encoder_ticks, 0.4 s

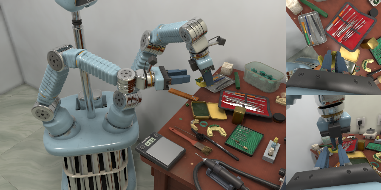R joints -74 41 -28 77 103 43 79, 354 400 976, -1 100 -2, 100 1 0, 30. L joints 33 1 29 63 -45 107 -112, 369 490 954, 0 38 -93, 100 -1 0, 16. Torso joints 245. Camera 1174 104 1506, -80 13 -58, 17 99 -1
1201,2511,1724,2920,3215,2534,2950,30,2420,2057,2374,2759,1539,3260,775,16,245

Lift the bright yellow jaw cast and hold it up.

1184,2550,1711,2881,3238,2505,2961,30,2420,2058,2375,2757,1538,3261,775,0,245
